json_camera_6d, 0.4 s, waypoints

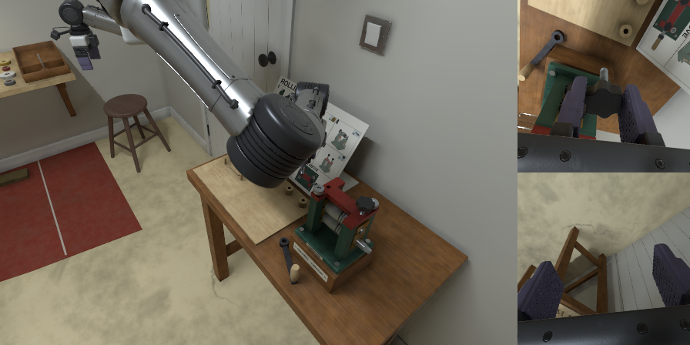R -645 -428 1180, 0 74 67, -11 -67 73, 94. L 121 -43 822, 0 73 68, 68 -50 54, 36. Base. Camera 767, 0 -74 -67
{"right": {"position": [-0.645, -0.428, 1.180], "rotation": [-0.994, 0.075, -0.085, -0.113, -0.669, 0.735], "gripper": 0.094}, "left": {"position": [0.121, -0.043, 0.822], "rotation": [-0.734, -0.460, 0.500, 0.680, -0.498, 0.538], "gripper": 0.036}, "base": [0.000, 0.000, 0.000]}

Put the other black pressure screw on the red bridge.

{"right": {"position": [-0.645, -0.428, 1.179], "rotation": [-0.994, 0.075, -0.085, -0.113, -0.669, 0.735], "gripper": 0.094}, "left": {"position": [0.144, -0.039, 0.760], "rotation": [-1.000, 0.005, -0.003, -0.006, -0.680, 0.734], "gripper": 0.000}, "base": [0.000, 0.000, 0.000]}
